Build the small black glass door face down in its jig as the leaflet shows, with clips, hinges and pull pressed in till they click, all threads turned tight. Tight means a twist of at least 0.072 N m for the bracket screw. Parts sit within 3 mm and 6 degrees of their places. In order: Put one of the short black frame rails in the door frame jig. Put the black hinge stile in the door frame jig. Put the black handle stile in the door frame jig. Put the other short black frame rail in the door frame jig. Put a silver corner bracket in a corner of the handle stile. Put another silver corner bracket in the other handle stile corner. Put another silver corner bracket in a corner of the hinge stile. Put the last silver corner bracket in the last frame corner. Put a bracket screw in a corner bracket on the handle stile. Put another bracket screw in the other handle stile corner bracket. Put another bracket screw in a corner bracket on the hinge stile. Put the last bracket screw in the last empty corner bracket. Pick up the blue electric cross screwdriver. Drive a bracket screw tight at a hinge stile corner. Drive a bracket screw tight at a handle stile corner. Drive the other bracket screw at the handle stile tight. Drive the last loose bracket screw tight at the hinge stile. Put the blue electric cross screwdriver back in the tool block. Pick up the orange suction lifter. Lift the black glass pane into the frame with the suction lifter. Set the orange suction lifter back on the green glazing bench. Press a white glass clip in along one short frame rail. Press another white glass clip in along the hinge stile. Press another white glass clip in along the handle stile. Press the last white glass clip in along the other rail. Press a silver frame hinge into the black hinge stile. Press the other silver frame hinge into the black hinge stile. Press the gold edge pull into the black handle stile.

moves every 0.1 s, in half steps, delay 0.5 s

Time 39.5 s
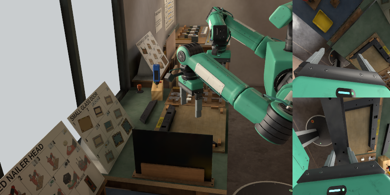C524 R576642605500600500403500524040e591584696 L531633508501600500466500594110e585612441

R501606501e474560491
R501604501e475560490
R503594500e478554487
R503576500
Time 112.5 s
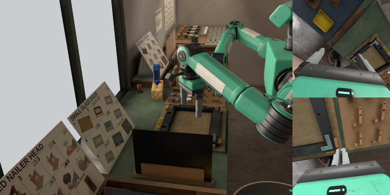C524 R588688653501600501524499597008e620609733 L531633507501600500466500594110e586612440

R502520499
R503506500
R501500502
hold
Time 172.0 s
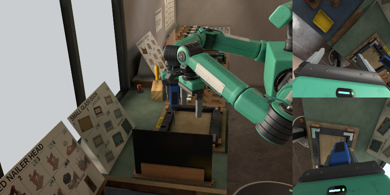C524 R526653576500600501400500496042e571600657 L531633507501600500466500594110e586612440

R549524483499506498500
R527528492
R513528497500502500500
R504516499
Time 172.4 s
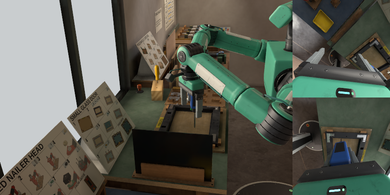C524 R548652566499600501400499504042e572595655 L531633507501600500466500594110e586612440

R503504500
hold
hold
hold
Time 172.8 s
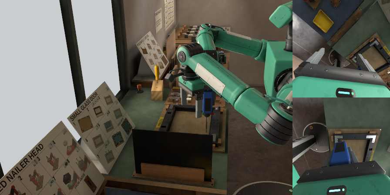C524 R557658563500600501400500507042e571597654 L531633507501600500466500594110e586612440

hold
hold
hold
R503504500
R503510500
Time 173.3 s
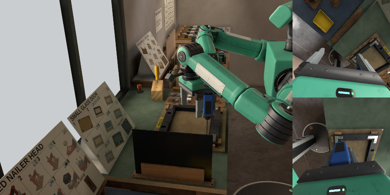C524 R557660563500600501400500508042e571597654 L531633507501600500466500594110e586612440

R503512500
R501508502
hold
hold
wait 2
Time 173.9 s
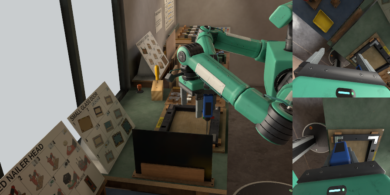C524 R557662562500600501400500508042e571599653 L531633507501600500466500594110e586612440

R503498500
R503504500
R504508502
R504510502
R503514503
R501520502
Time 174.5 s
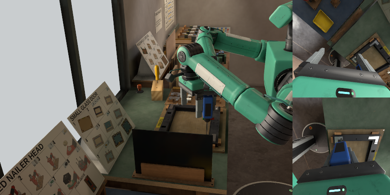C524 R557663562500600501400500508042e571599653 L531633507501600500466500594110e586612440

R501524502
R501530502
R501534502
R501538502
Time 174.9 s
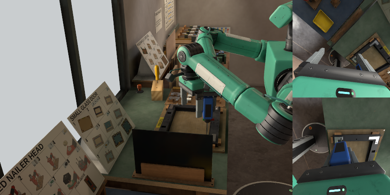C524 R557663562500600501400500508042e571599653 L532633507501600500466500594110e586612440

hold
R500538500
R500540500
hold
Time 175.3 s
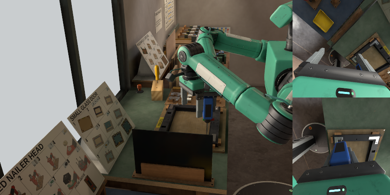C524 R557664562500600501400500508042e570600653 L532633507500600500466500594110e586612440

hold
hold
hold
hold
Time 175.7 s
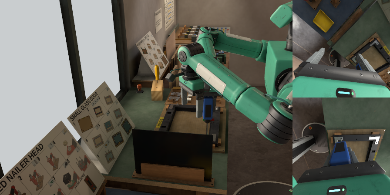C524 R557664562500600502400500508042e570600653 L532633507500600500466500594110e586612440

R501536502
hold
R501538502
hold
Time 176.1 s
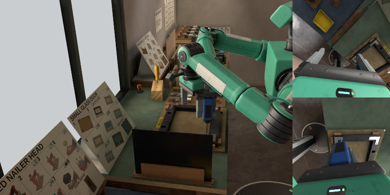C524 R557664562500600502400500508042e570600652 L532633507500600500466500594110e586612440

R501538502
R501540502
hold
hold
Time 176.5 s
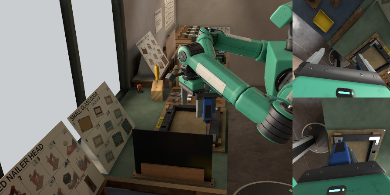C524 R557665562500600502400500508042e570600652 L532633507500600500466500594110e586612440

hold
hold
R501540502
hold
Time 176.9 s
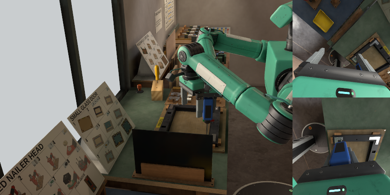C524 R557665562500600502400500508042e570600652 L532633507500600500466500594110e586612440

hold
hold
R501538502498502501500
R501538502498494501500
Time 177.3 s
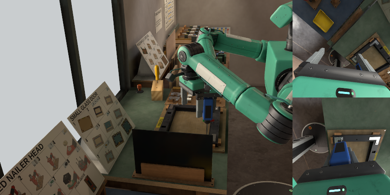C524 R557665562500600502400500507042e570601652 L532633507500600500466500594110e586612440

R501540502500482500500
R501540502500476500500
R500538503500474500500
R500538503500482500500
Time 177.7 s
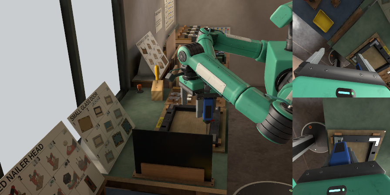C524 R557665562500600501400500505042e570601652 L532633507500600500466500594110e586612440

hold
hold
R503518503
R503500503
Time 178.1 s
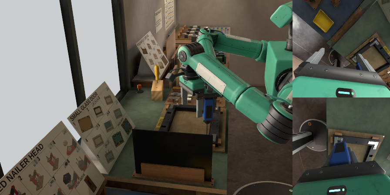C524 R557665562500600501400500490041e570602653 L532633507500600500466500594110e586612440

R501486502
R503476503
R505478503
hold
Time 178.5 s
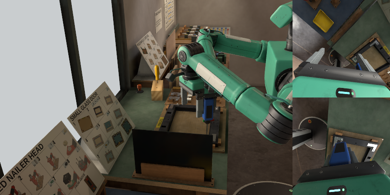C524 R557665562500600501401500487042e570602653 L532633507500600500466500594110e586612440

hold
hold
hold
hold
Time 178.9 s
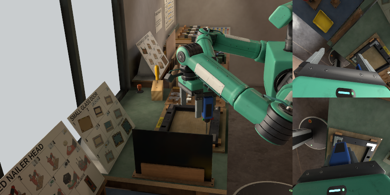C524 R557662562500600501401500487042e570600653 L531633507501600500466500594110e586612440

R504478505
R506460510
R511456525500502500500
R519466542500504500500
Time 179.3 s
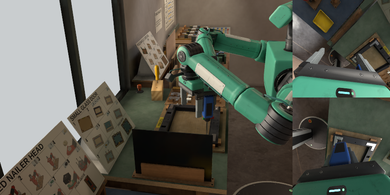C524 R557662562500600501401500487042e570600653 L531633507501600500466500594110e586612440

R525474568500506500500
R532482591500508500500
R539488607500508500500
R542492615500508500500e534494608
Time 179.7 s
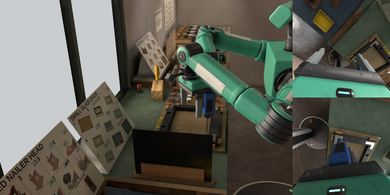C524 R557657563500600501401500487042e571598654 L531633507501600500466500594110e586612440

R544496616502508499500e541498610
R544496616502508499500e550502611
R544496616500508500500e558508611
R544494616500508500500e567508609
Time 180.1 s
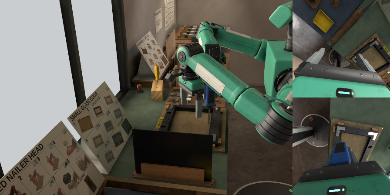C524 R564653581499600501400499493042e576595673 L531633507501600500466500594110e586612440

R543496619502508499500e575514610
R544496616502508499500e583518606
R540500606500508500500e585520593
R534506593500508500500e580522579
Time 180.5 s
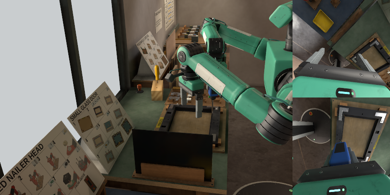C524 R572652605499600500400499498042e586595697 L531633507501600500466500594110e586612440

R527516570
R518524548502504499500
R510530526
R505528512
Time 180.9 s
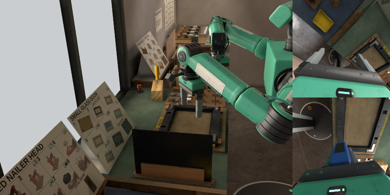C524 R581652629499600500400499504042e603598719 L531633507501600500466500594110e586612440

R503516503
hold
hold
hold
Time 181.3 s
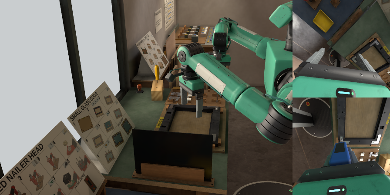C524 R585657640500600501400500507042e613603728 L531633507501600500466500594110e586612440

R503498500
hold
R502498499
hold
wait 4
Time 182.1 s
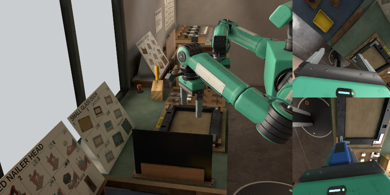C524 R585660640500600501400500507042e613605728 L531633507501600500466500594110e586612440

hold
R503504497
R503512495
R503514497
R503512500
R503506500
hold
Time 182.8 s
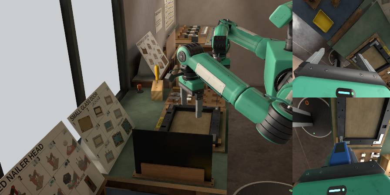C524 R585660640500600501400500507042e612605728 L531633507501600500466500594110e586612440

hold
hold
hold
hold
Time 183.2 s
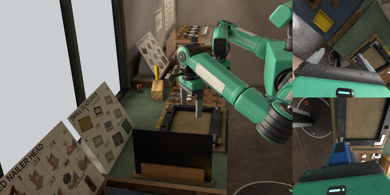C524 R585663639500600501400500507042e611606728 L531633507501600500466500594110e586612440

R501496502
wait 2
R504496502
hold
R503500500
R503506500
R501510502
R501510502
R501514502
R501520502
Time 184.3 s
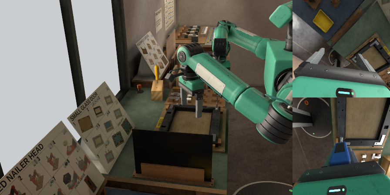C524 R585663639500600501400500507042e611607728 L531633507501600500466500594110e586612440

R501526502
R503530503
R503532503
R501534504497500500500
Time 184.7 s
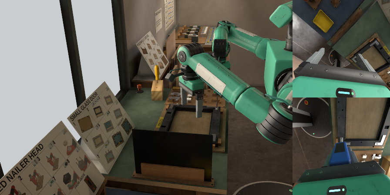C524 R585664639500600501400500507042e611607727 L532633507500600500466500594110e586612440

R503532503
R504534502
hold
hold
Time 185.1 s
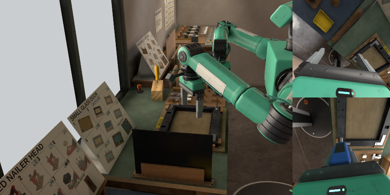C524 R585665639500600501400500507041e611608727 L532633507500600500466500594110e586612440

R503534503
hold
R503534503
R504536502
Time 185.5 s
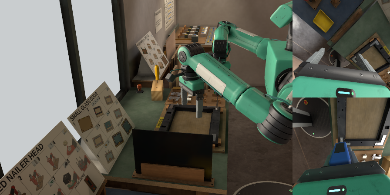C524 R585665639499600501400499507042e611608728 L532633507500600500466500594110e586612440

hold
hold
R503534503
hold
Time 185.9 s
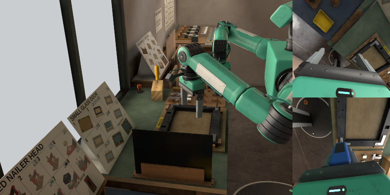C524 R585665639500600501400500507042e611608728 L532633507500600500466500594110e586612440

R503534503
R504536502
hold
hold
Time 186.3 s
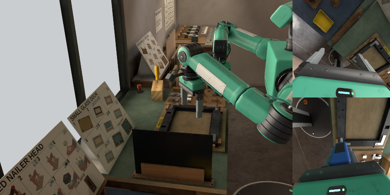C524 R585665639499600501400499507042e611608728 L532633507500600500466500594110e586612440

hold
R503536503
hold
hold
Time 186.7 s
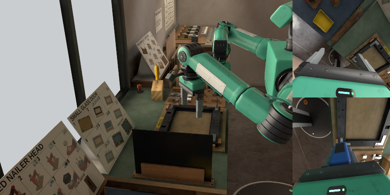C524 R585665639499600501400499507042e611608728 L532633507500600500466500594110e586612440

hold
hold
R505536503497500500500
R504536502497490500500
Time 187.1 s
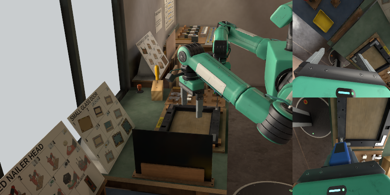C524 R585665639500600501400499506042e611608728 L532633507500600500466500594110e586612440

R504536502499480498500
R503534503499474498490
R504534505499478498490
R504534505499488498490
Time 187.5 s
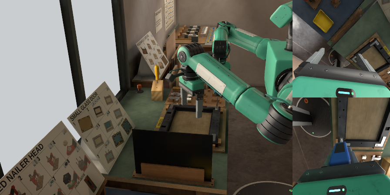C524 R585665639500600501400500504042e611608728 L532633507500600500466500594110e586612440

hold
hold
hold
hold
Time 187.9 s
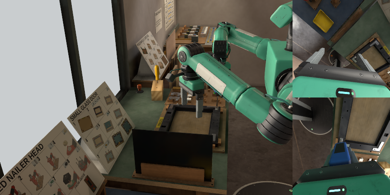C524 R585666639500600501401500488042e611610728 L532633507500600500466500594110e586612440

hold
R503514503
R504496505
R505482503
R506474500
R504478499
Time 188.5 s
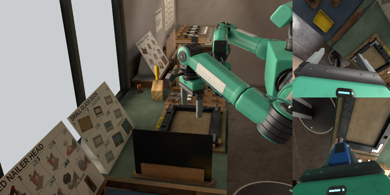C524 R585666639500600501401500487042e611610728 L532633507500600500466500594110e586612440

hold
hold
hold
hold
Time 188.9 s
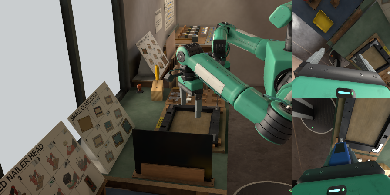C524 R585663639500600500401500487042e611608728 L531633508501600500466500594110e586612440

hold
R503500500
hold
R503500500
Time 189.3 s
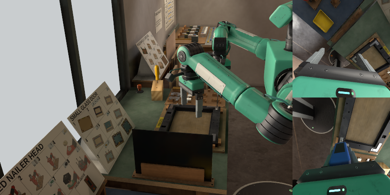C524 R585662639500600500401500487042e611608728 L531633507501600500466500594110e586612440

hold
hold
R500480503
R494462505500502500500
R480458510498504501500e508480501
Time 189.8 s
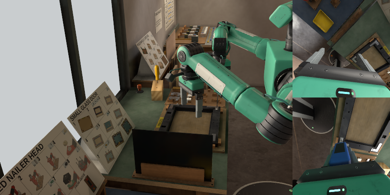C524 R585662639500600500401500487042e611608728 L531633507501600500466500594110e586612440

R462466517498506501500e508484501
R436474530500508500500
R414482538500510500500
R398490545498510501500
R392494547498510501500
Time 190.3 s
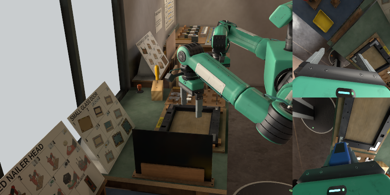C524 R583657640500600500401500488042e612605728 L531633507501600500466500594110e586612440

R389494550500512503500e480504486
R391496548500512503500e476498481
R398498545500510503500
R410504540500510503500
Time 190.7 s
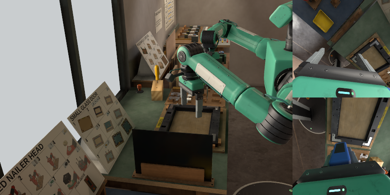C524 R569653646501600499400501494042e612605728 L531633507501600500466500594110e586612440

R433514530501508502500
R455524521500506500500
R475528511
R491528505500502503500
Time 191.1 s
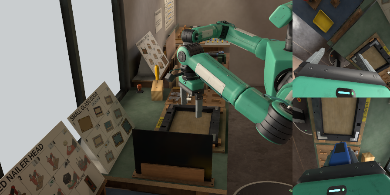C524 R545653656500600498400500502042e609607726 L531633507501600500466500594110e586612440

R500518500
hold
hold
hold
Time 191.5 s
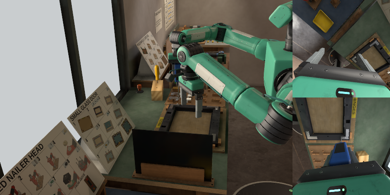C524 R531658662500600499400500507042e603610722 L531633507501600500466500594110e586612440

hold
hold
hold
hold
hold
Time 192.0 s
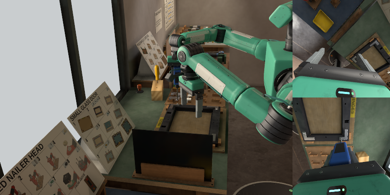C524 R531661662499600499400499508042e603611722 L531633507501600500466500594110e586612440

hold
hold
R503504500
R504512499
R504514499
R503510500
R503504500
R503500500
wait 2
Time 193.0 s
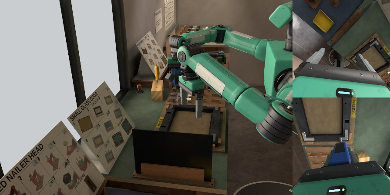C524 R531663662499600499400499508042e603612723 L531633507501600500466500594110e586612440

hold
R501502502
R501508502
R503510500
R503514500
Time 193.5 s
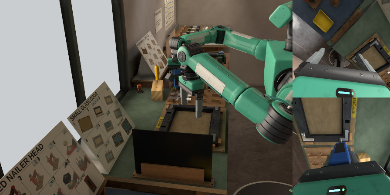C524 R531664662499600499400499508042e603613723 L531633507501600500466500594110e586612440

R501520502
R501526502
R501532502
R501538502
R500542503
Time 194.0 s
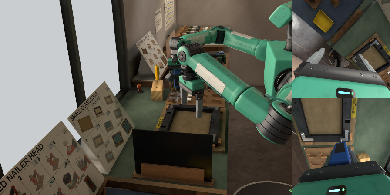C524 R531665662499600499400499508042e603613723 L532633507500600500466500594110e586612440

R501544504
R501546504
R502546506
hold
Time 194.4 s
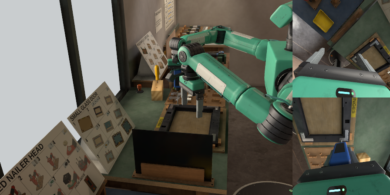C524 R531665662499600500400499508042e602613722 L532633507500600500466500594110e586612440

R501548504
hold
hold
hold
